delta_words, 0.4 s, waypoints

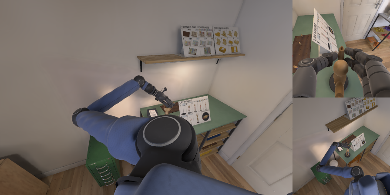R 225 508 703, 79 61 4, 4 0 -100, 16, tips 0 -20 176, 15 17 178, -15 18 178. Base. Head -72 32. Camera 857, 0 53 85, 100 0 0

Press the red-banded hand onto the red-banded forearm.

R right 1 up 9 near 1 tipright 3 open 28t500486500i500515500m500514500 B500500500
